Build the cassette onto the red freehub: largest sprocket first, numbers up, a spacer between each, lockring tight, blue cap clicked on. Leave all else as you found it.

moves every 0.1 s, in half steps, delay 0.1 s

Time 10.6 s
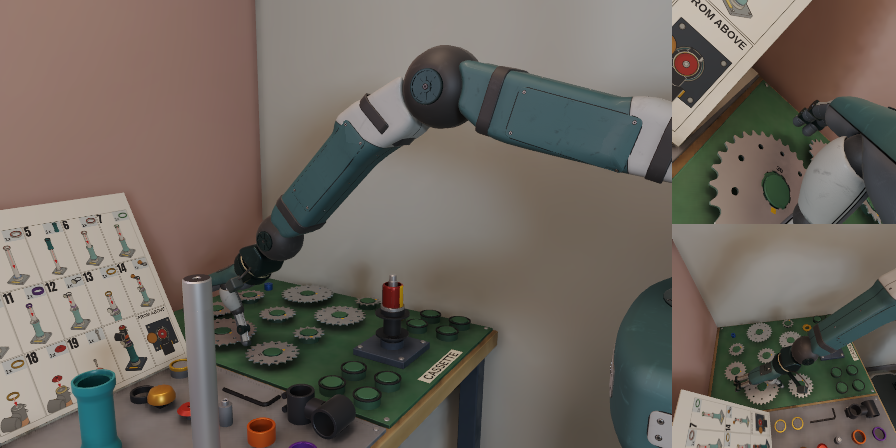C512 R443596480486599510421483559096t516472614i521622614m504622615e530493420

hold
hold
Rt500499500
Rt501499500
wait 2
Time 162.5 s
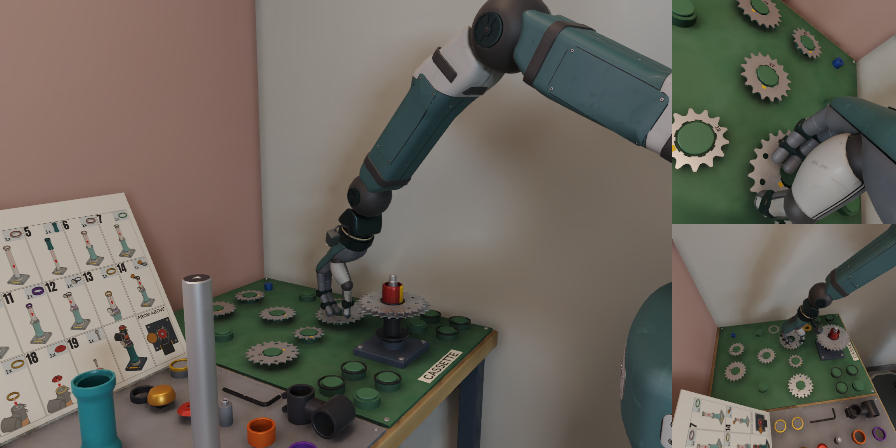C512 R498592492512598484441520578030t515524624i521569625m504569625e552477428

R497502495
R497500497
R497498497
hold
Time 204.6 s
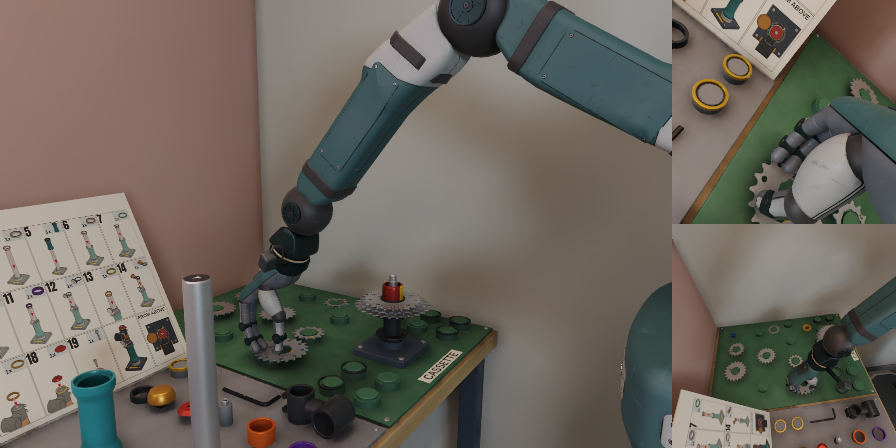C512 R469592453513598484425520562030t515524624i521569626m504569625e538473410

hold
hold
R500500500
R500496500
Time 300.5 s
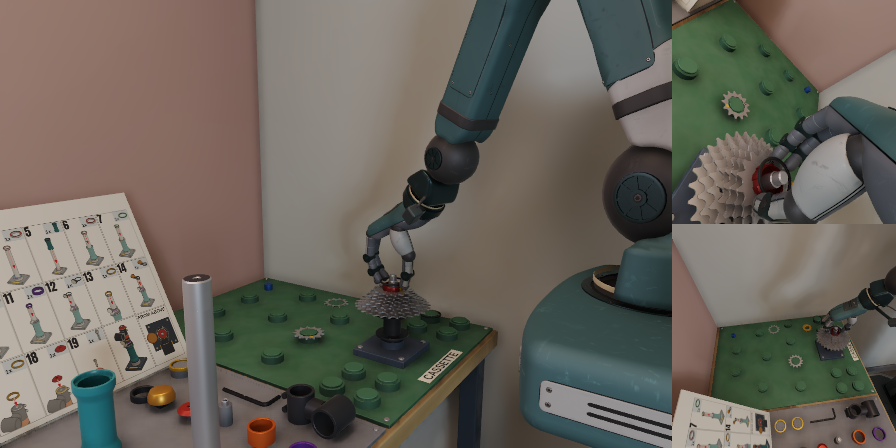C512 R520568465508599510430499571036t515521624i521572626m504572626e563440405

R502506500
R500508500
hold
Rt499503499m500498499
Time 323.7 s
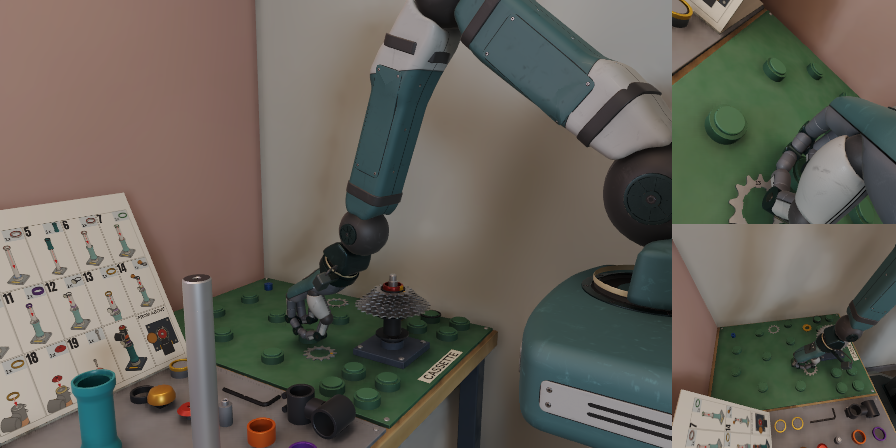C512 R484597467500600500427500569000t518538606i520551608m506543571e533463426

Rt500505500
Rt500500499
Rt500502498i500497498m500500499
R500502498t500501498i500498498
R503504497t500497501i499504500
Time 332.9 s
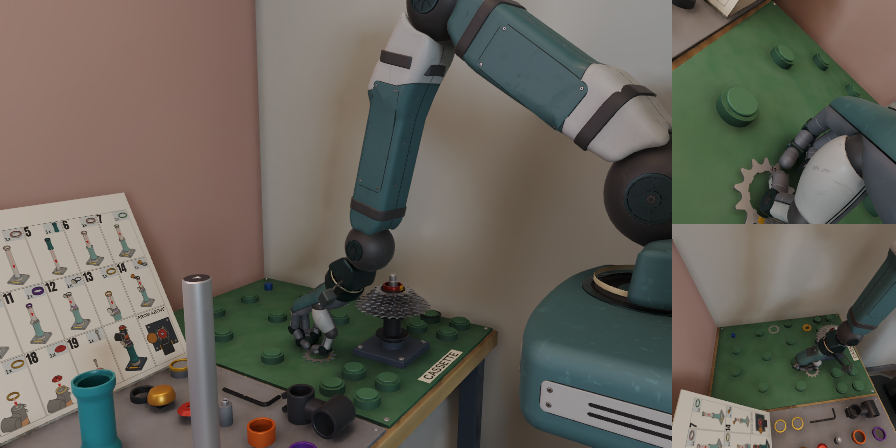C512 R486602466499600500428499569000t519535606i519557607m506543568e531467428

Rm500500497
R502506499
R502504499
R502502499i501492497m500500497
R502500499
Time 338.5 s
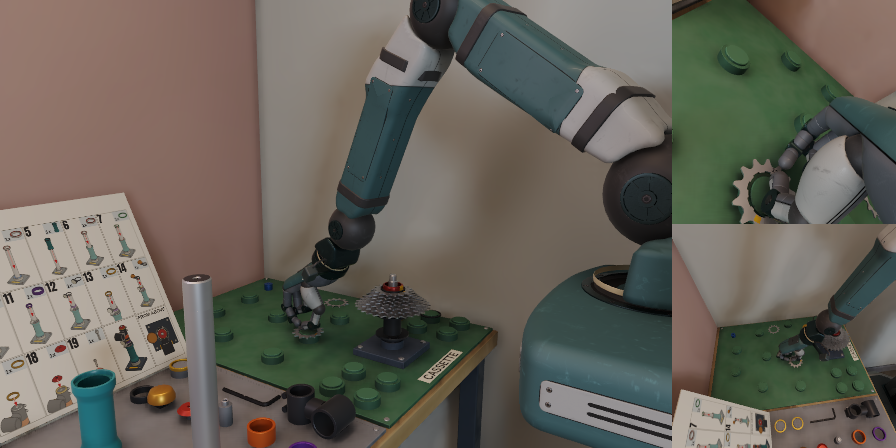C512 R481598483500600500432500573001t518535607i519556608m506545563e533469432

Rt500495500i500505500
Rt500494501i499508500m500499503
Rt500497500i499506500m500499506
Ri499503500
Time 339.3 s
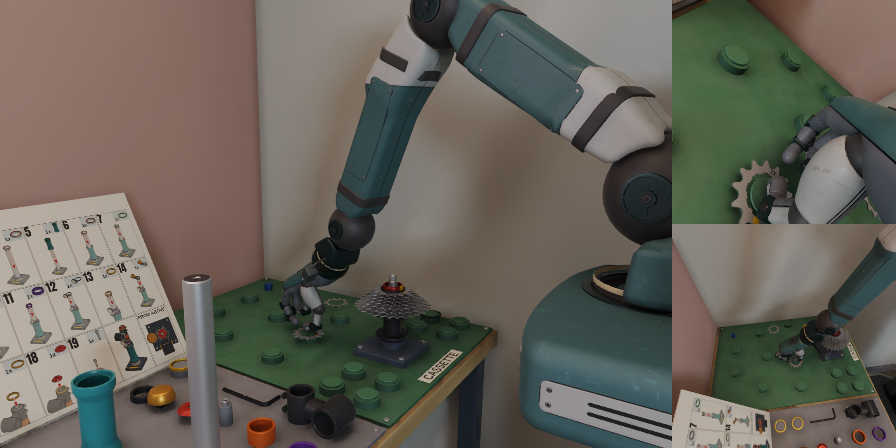C512 R481598483500600500432500573009t518530606i518564608m506544572e533469432

Rm500500502
Rt499500500
R500492500
R500476500
R502464500
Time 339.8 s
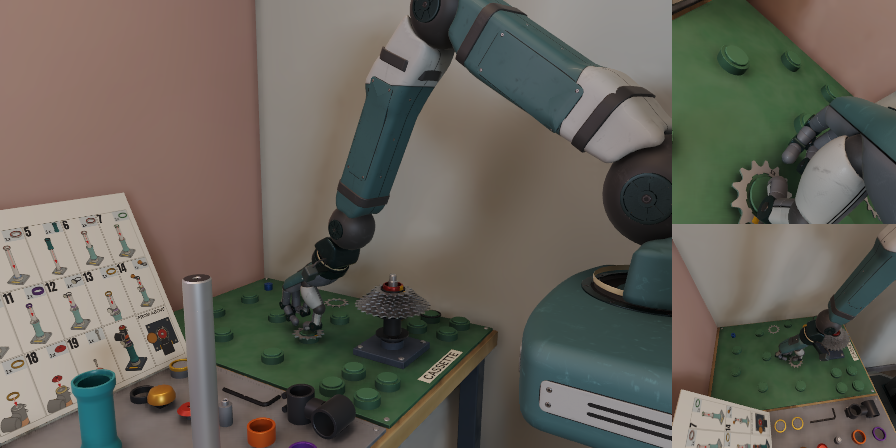C512 R481597483500600500432500573009t517530606i518564608m506544574e534467431

R502462500
R500464500
R500468500
R500476500
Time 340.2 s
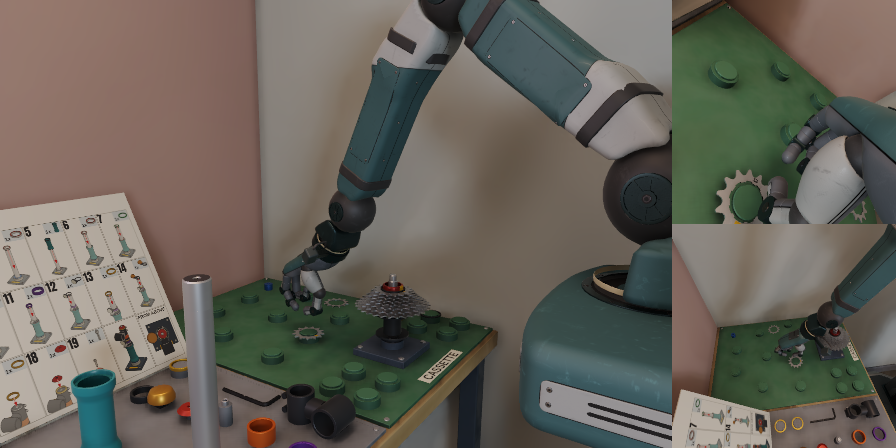C512 R481589483500600500432500573009t517530606i518564608m506544574e537462428

hold
R500498500
hold
hold
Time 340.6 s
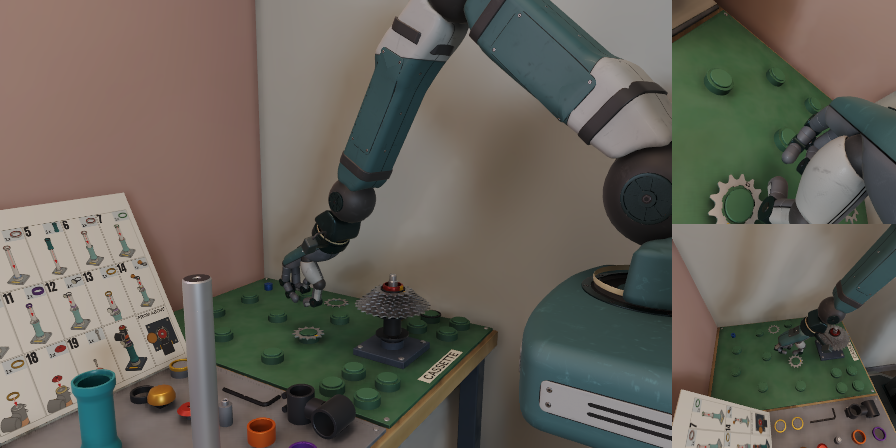C512 R481587483500600500432500573009t517530606i518564608m506544574e537461428

Rt500499502i500502502m500500501
Rt500487511i498517507m499503511
Rt500464516i499539508m498527535
Rt498443503i499551502m497565538
Rt497448490i503542494m499579521
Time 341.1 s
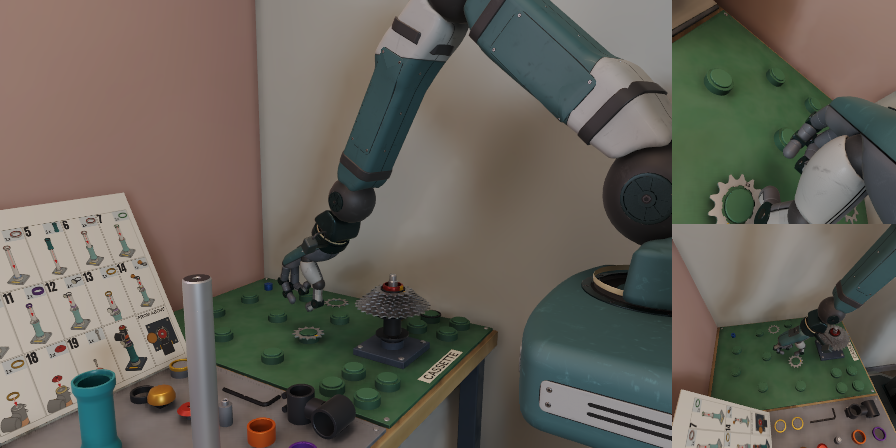C512 R481587483500600500432500573051t517508621i516591617m505555599e537461428

Rt497469486i503524491m500558501
Rt499488490i503514492
Rt500495495i503508496m500511495
Rm500506497
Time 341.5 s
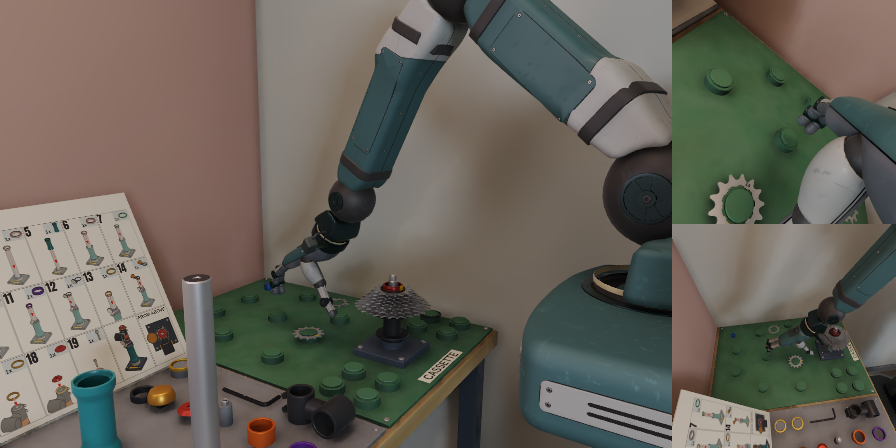C512 R481587483500600500432500573096t515466608i519627608m504625611e537461428

R501500496501500502500t501507506i502490509m500491509
R503500486506500508500t500512509m500489510
R505498479510498510500i500488509m500488509
R505498477512496511500t500509506i500488508m500487508
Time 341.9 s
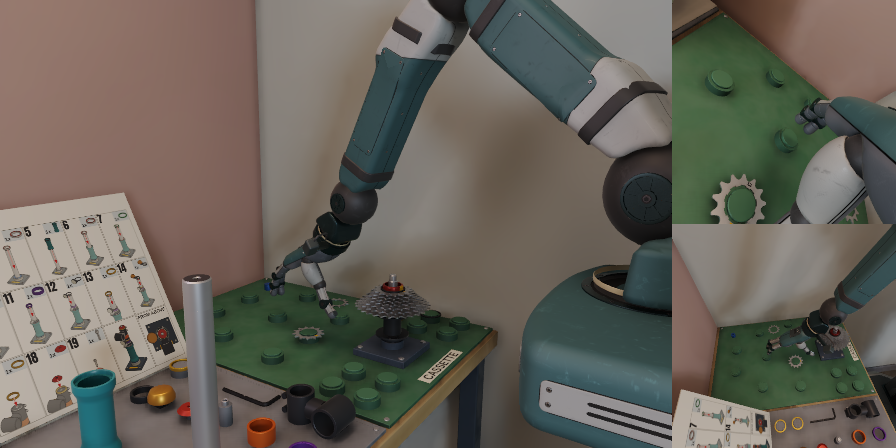C512 R482587481497600503432495573096t515472613i521620615m504620618e538461427

R505498477512496511500i500488508m500487507
R505500477512498511500i500488507m500487505
R504500482508498508500t500503502i500486504m500488502
Rt500505502i500487502m500489500
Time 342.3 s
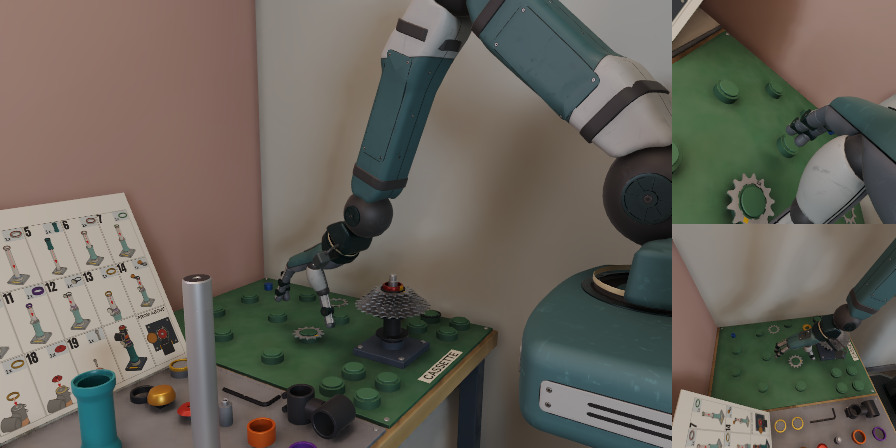C512 R482586477489599512431484571096t515479618i521606624m504605625e537460425

R499500498t500508504i500489500m500488500
Rt500508504i500488500m500488500
Rt500510504i500494500m500495500
Rt500511502i500495500m500495500
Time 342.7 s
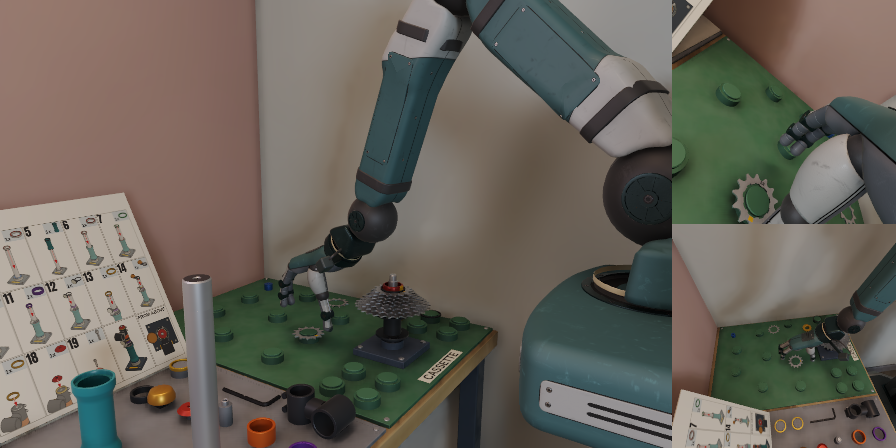C512 R482586476488598513431483570088t515487623i521590625m504590625e537460425

Rt500510501i500498500
Rt500513500
Rt500503500i500497500
Rt500512501i500491500m500495500
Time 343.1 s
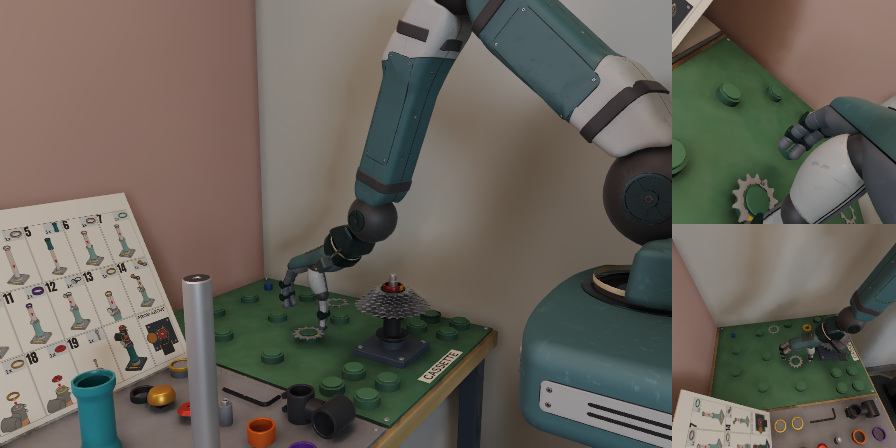C512 R482586476488599512431483570070t515502624i521587625m504587625e537460425

Rt500502500i500499500m500499500
Rt500513500i500495500m500497500
Rt500500499i500505500m500503500
Rm500502500
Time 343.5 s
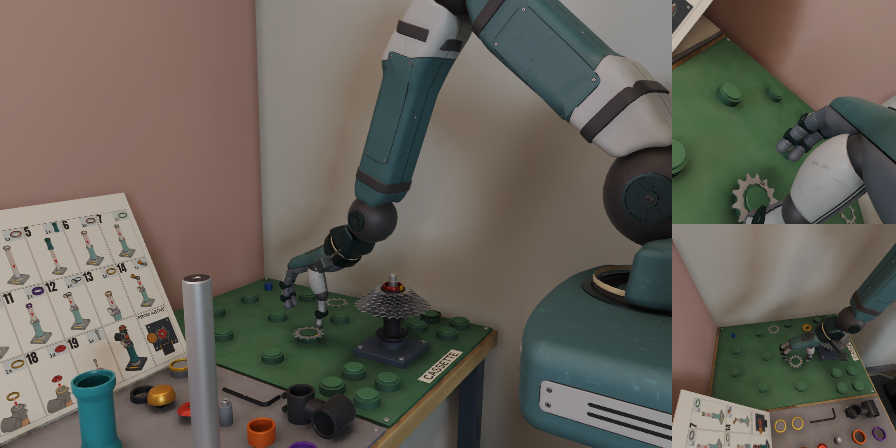C512 R482586476488599512431483570058t515510625i521582625m504584625e537460425

hold
hold
hold
R502514500
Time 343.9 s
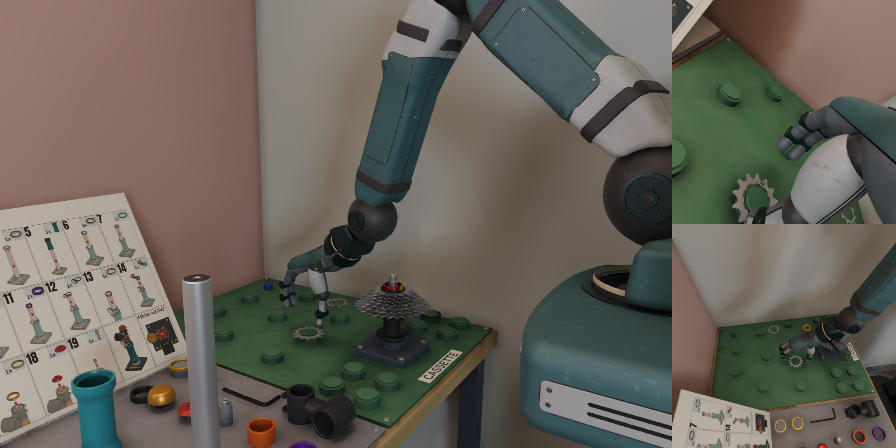C512 R482586476488599512431483570065t515507624i521586625m504586625e537460425

R502530500
R500534502
R500528502
R500520502
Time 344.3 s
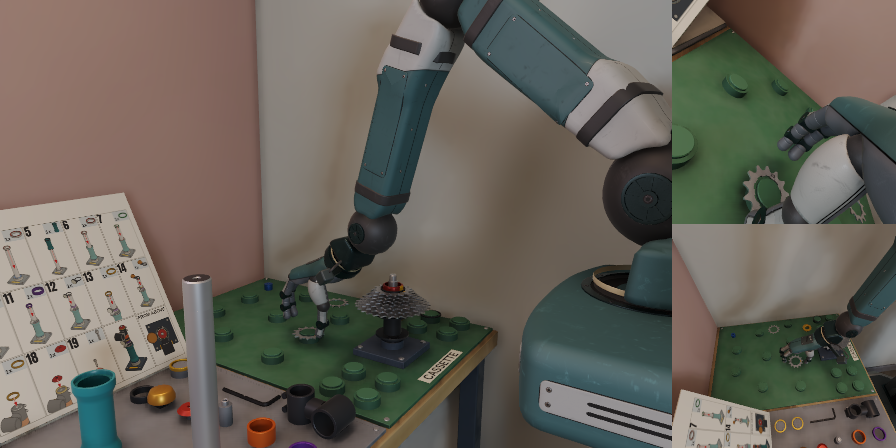C512 R482593476488599512431483570065t515507624i521586625m504586625e534464428

R499514504500502502500
R496506507
R496502509
R500500508
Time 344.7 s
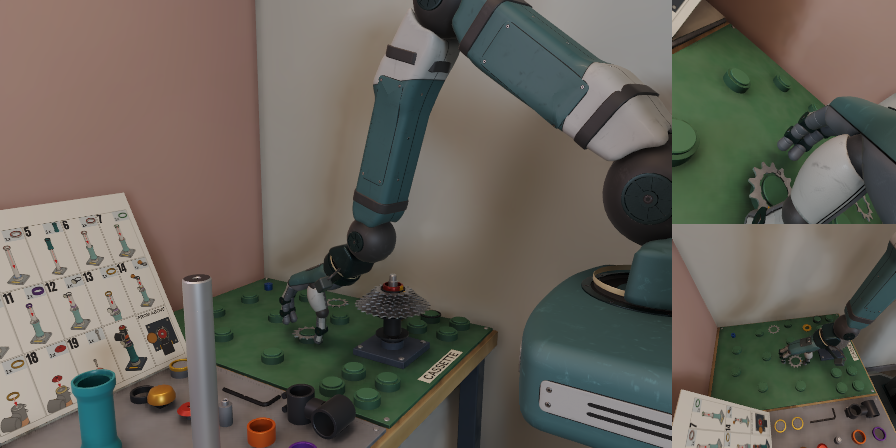C512 R482594478488598512432482571065t515506624i521586625m504586625e534466430

R505500505
R505500505500502500500
R505500505t500502500
R503500503
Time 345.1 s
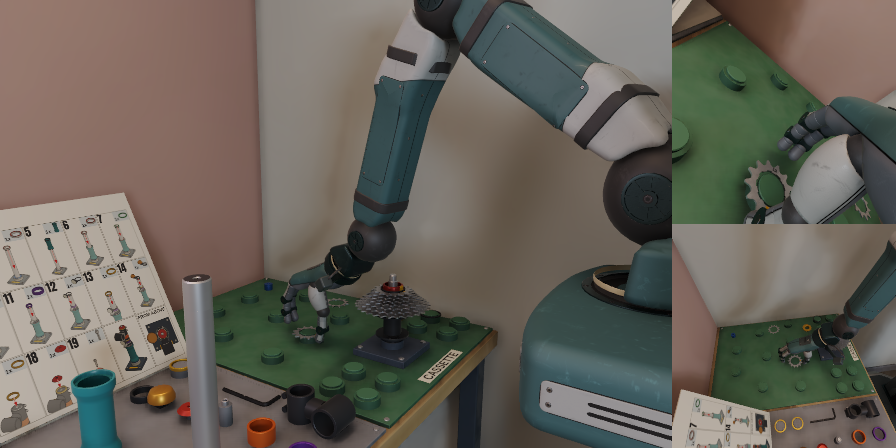C512 R483594479488598512433483572066t516506624i521586625m504586625e534466430

Rt499502501
hold
Rt499502501
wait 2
R503500503t499503500
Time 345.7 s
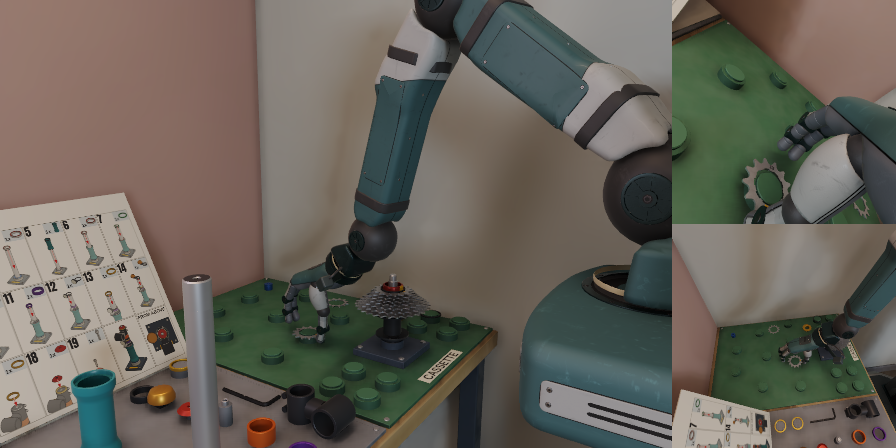C512 R483594479488598513433483572065t515506625i521586625m504586625e534466430

R507500506500502500500
R508502502497502497500t499503499
R505504495492500492500
R497508493485498486500t500501499
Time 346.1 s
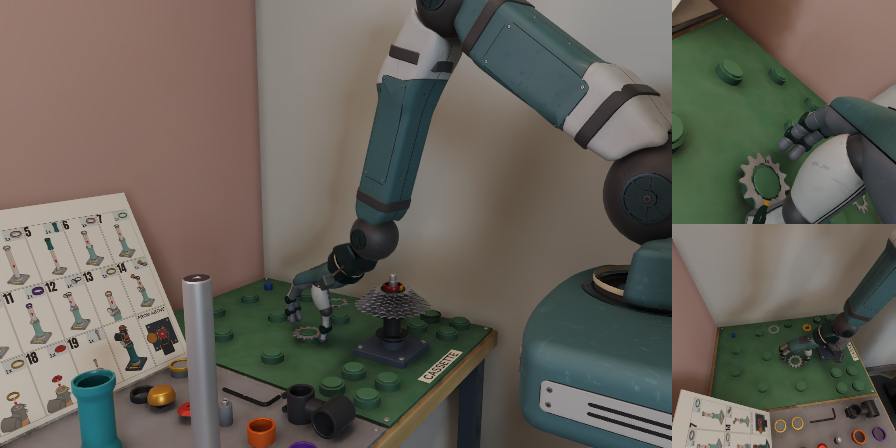C512 R484595479491599510433486573063t514509624i521586625m504586625e535465430

R493510494481498483500t501499500
R494506499488498489500t501498500
R498502500
hold
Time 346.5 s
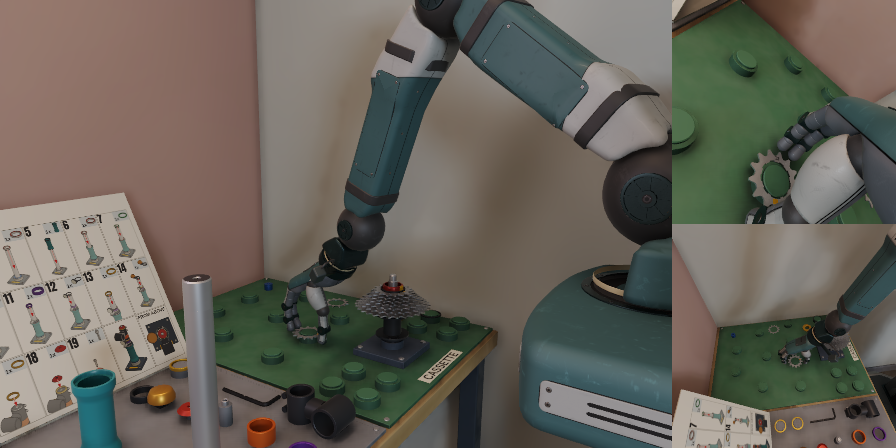C512 R484596478499600501431498573064t515508624i521586625m504586625e534466430

R500500500500500500500t500506500i500495500m500495500
hold
Ri500495500m500495500
Rt500505500i500495500m500495500
Rt500499500i500495500m500495500
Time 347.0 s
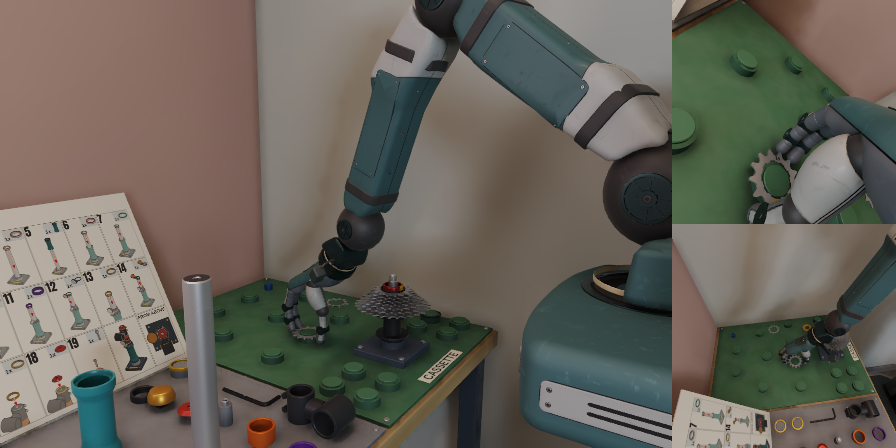C512 R484596478499600501431498573054t515512624i521581625m504581625e534466430

Ri500495500m500495500
Rt500503500i500499500m500500499
Rt500508500i500499500m500501500
hold
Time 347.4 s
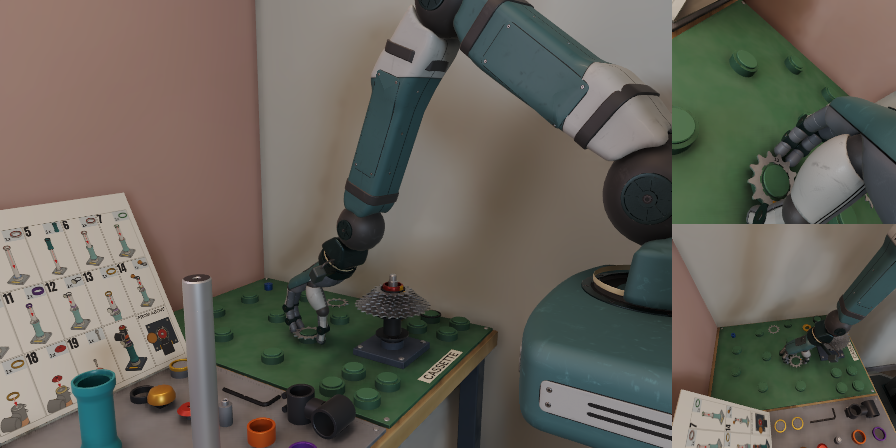C512 R484596478499600501431498573052t515511624i521578625m504579625e534466430

Ri500498500m500498500
Ri500497500
R500500500
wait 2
R500496500
R500494500
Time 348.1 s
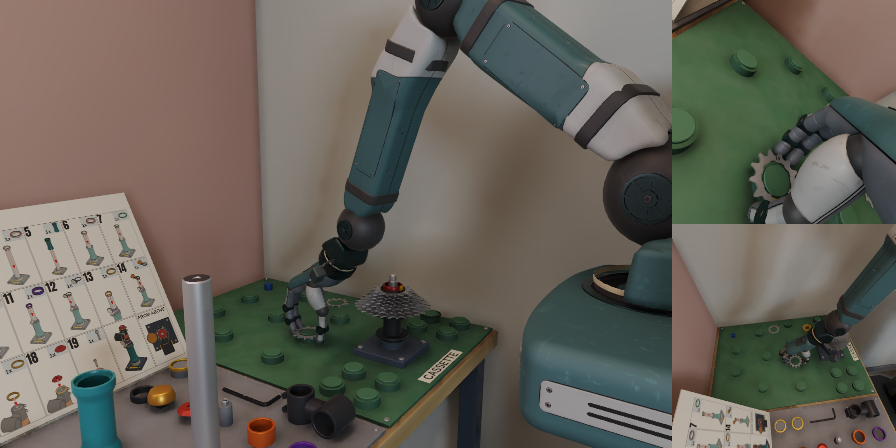C512 R484596478499600501431498573051t515513625i521579626m504580625e534465430

R500492500
R500492500
R500494500
hold
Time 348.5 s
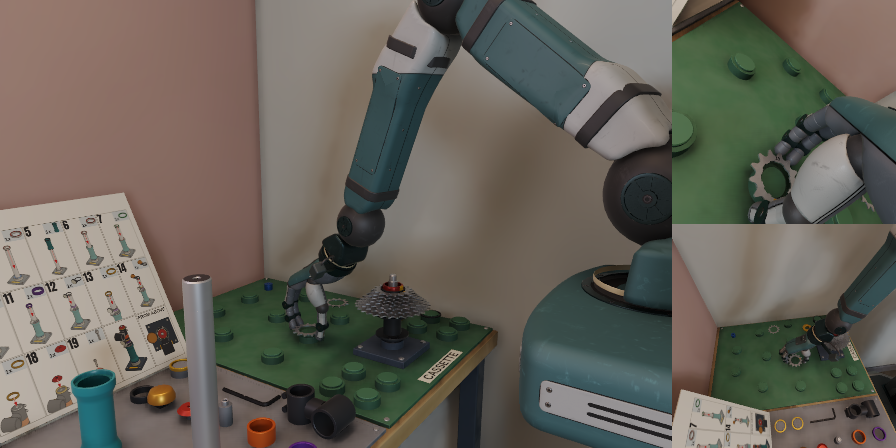C512 R484595478499600501431498573051t515513625i521579626m504580625e535464429

hold
R500490500
R500478500
R502466499
R504456499
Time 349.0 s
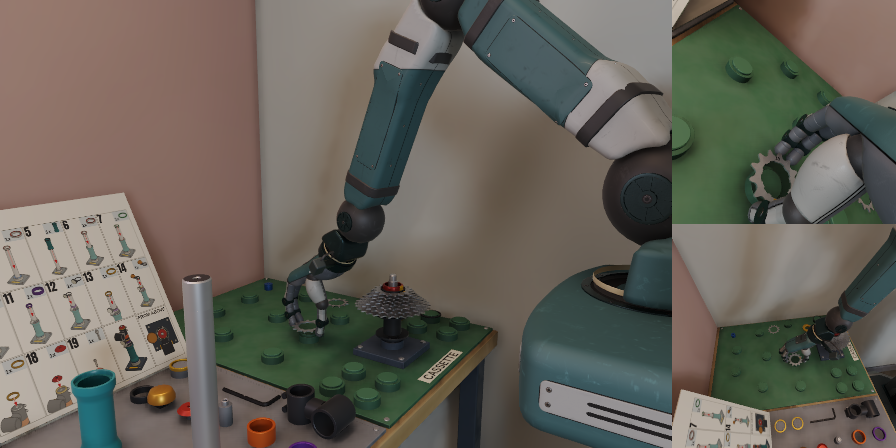C512 R484592478499600501431498573051t515513625i521579626m504580625e537462427

R511444496498502500500
R518438494498504500500
R522434493
R525432491500504500500
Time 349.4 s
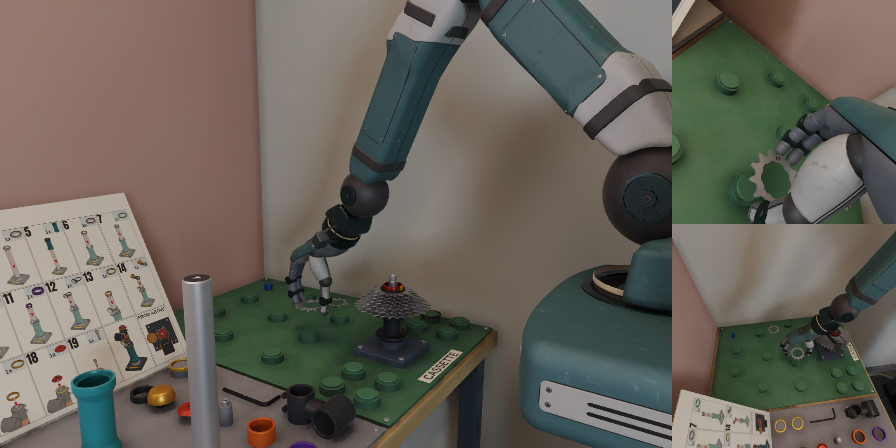C512 R486580477498600501433498574051t515513625i521579626m504580625e544453421

R527432492500506502500
R529434490
R535440490498506500500
R542450487498506500500
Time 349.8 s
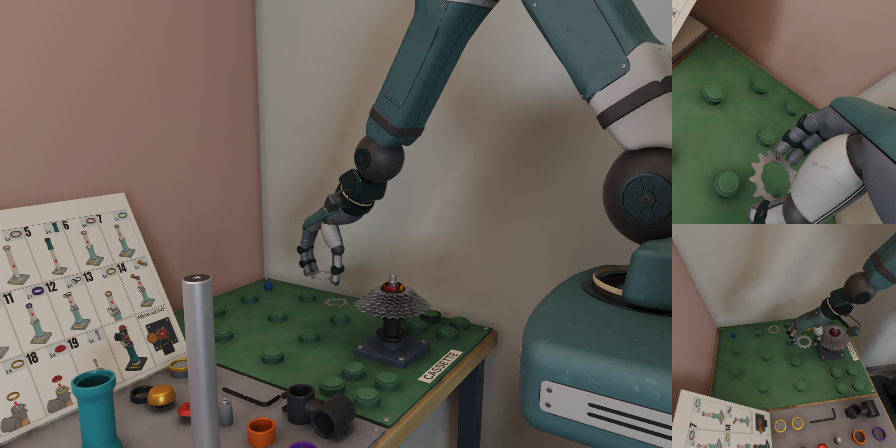C512 R492565475498600501435498576051t515513625i521579626m504580625e554444412

R551468483500508500500
R558484481500508500500
R560496479500508500500
R560500479498508500500
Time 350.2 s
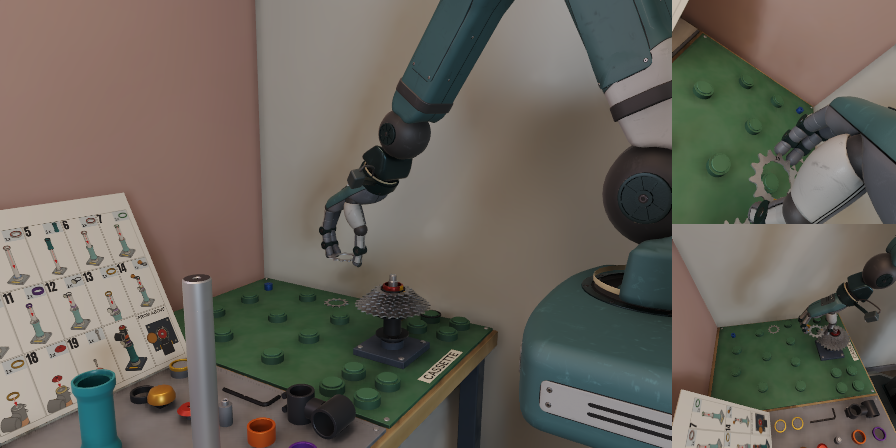C512 R503559471497600501440498580051t515513625i521579626m504580625e562440404

R562502481498510500500
R560502481500510500500
R551510485500508498500
R538518488
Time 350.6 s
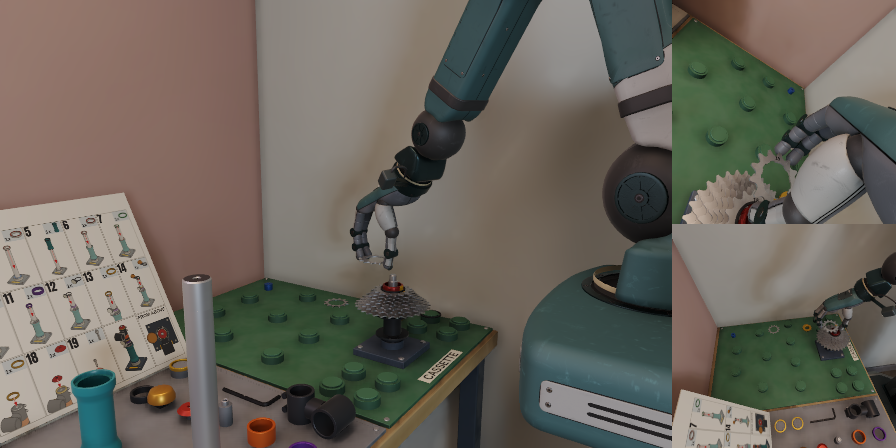C512 R516560466497600501445498584051t515513625i521579626m504580625e567438400

R522528495499504498500
R511532498
R504530501
R502526500
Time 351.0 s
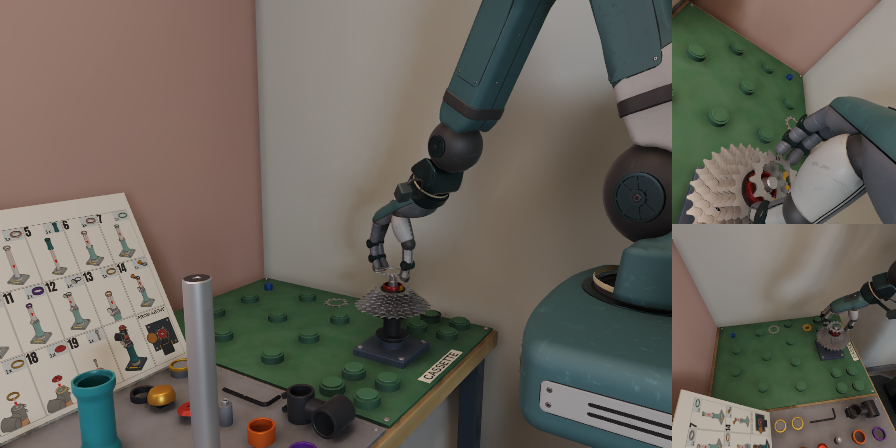C512 R520566465498600500447499585051t515513625i521579626m504580625e565439404

R500514500
hold
hold
R500502500502500500500
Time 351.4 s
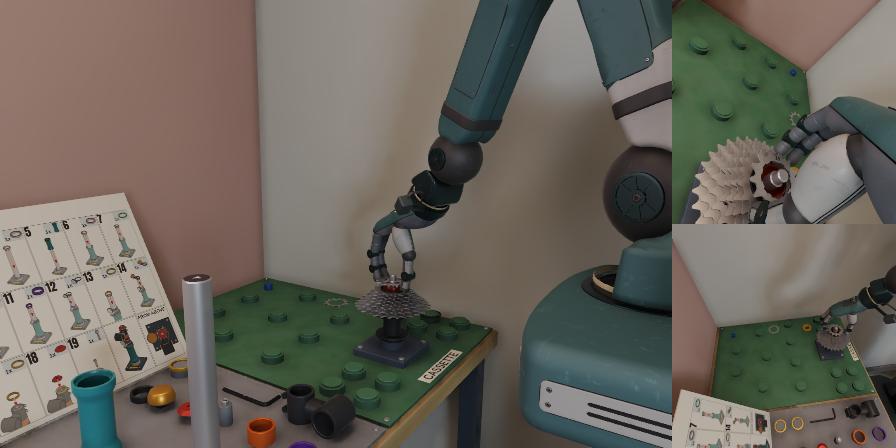C512 R520568465498600500447499585051t515513625i521579626m504580625e564440405

R500506502
R500508502
R500506500
R500504500
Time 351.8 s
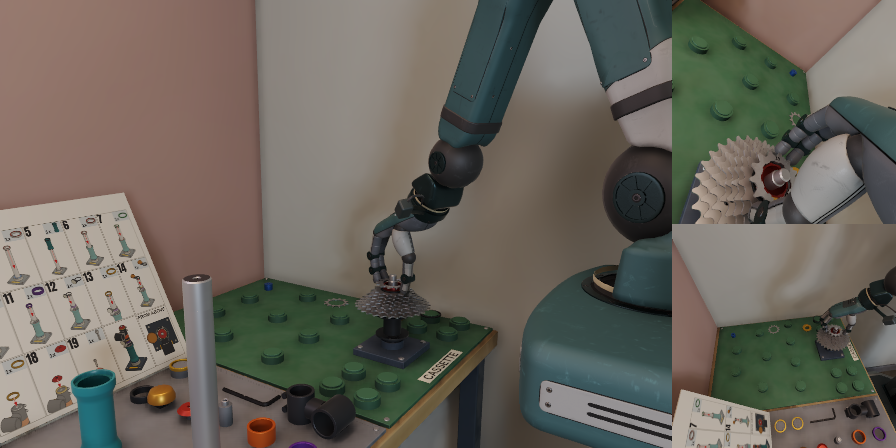C512 R520569465497600501447498585051t515513625i521579626m504580625e563440407

Rt501504500m500498500
Rt500501500i500499500m500499500
R500500500t500499500i500501500m500501500
Rt500497500i500504500m500504500
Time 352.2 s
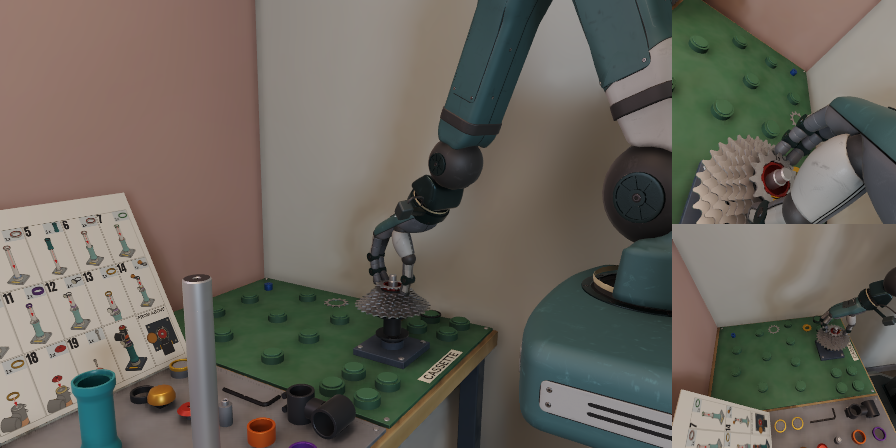C512 R520570465497600501447498585053t515512625i521579626m504580626e563440407

Rt500495500i500506500m500506500
Rt500494500i500507500m500506500
Rt500497500i500504500
hold
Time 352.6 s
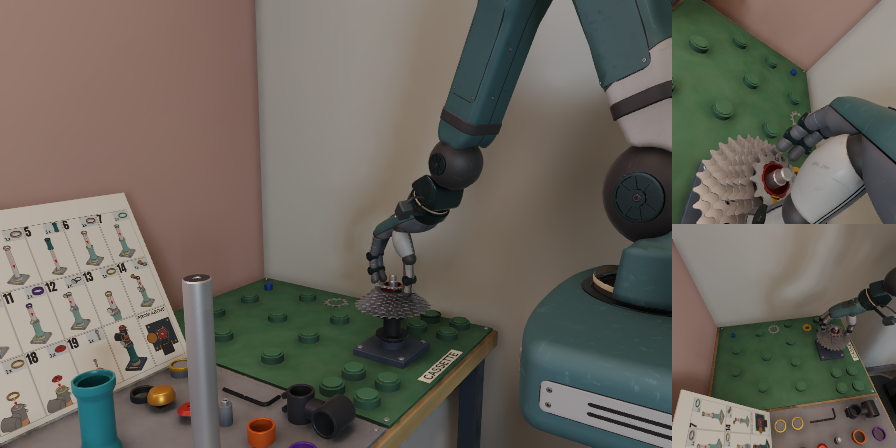C512 R520570465497600501447498585065t515507625i521586626m504587625e563440407

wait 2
R500484500
R498468500t500497500i500503500m500503500
R492466500505498503500
R483474504511496507500
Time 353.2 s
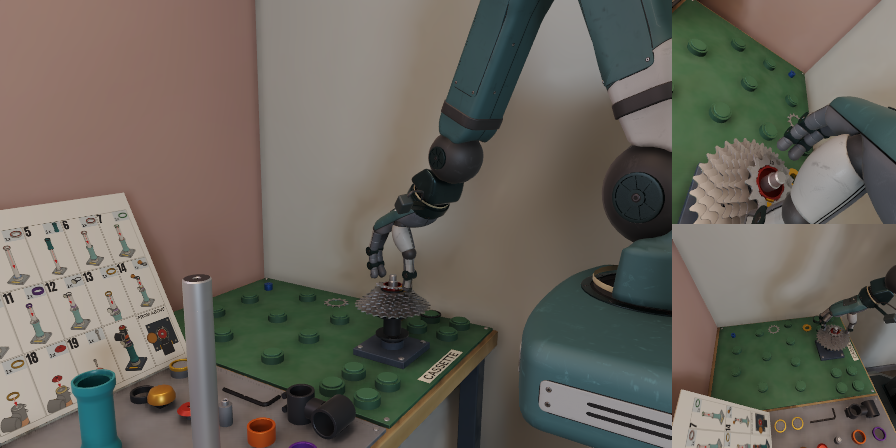C512 R519565465497600501447497585067t515506625i521588626m504588626e566439403

R474484506516494510500
R470492507520492511500
R470496507520492511500
R472498506518494510500
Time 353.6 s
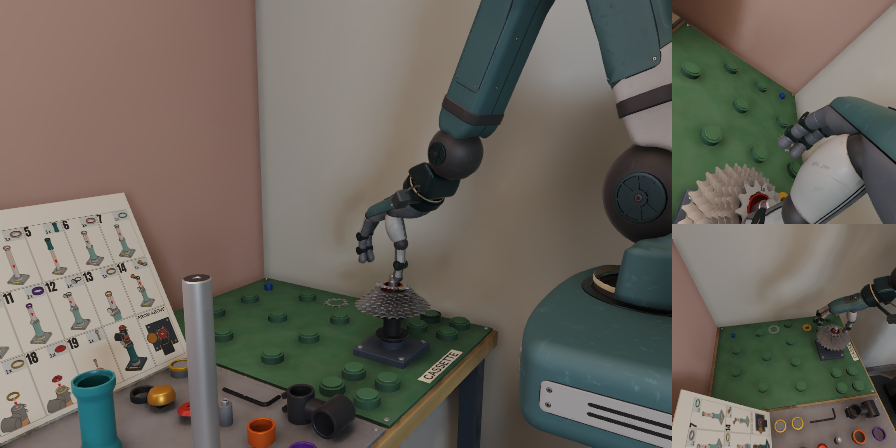C512 R514562467490599513443483581070t515504625i521589626m504590625e564439403

R483506502511496507500
R494516501
R498516500
R500512500
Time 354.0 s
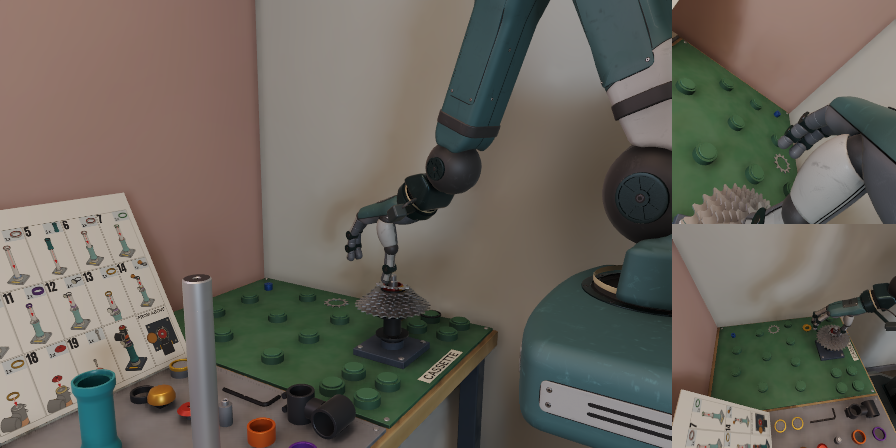C512 R511564468486597519442476578070t515504625i521589626m504590625e561441407

R500508500
R500508500
R500506500
R500504500
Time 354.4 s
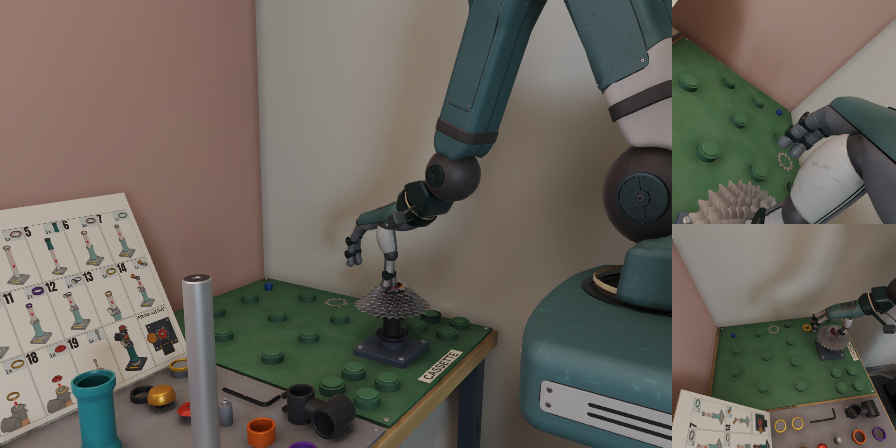C512 R511566468485597519442476578070t515504625i521589626m504590625e560442408

R500496500
R499488498
R503484497499500498500
R511488496493502494500
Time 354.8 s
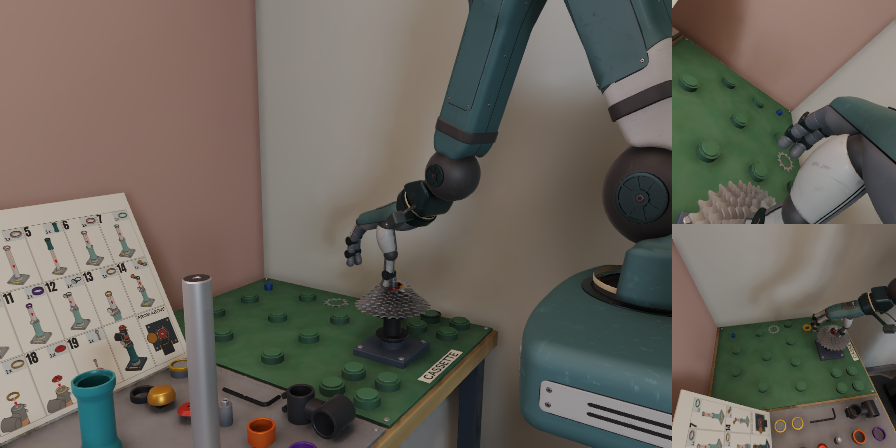C512 R511564468486597519442476578070t515504625i521589626m504590625e561441406

R524496495486504489500
R534504496479506485500
R538506494477508484500
R534506494479508485500
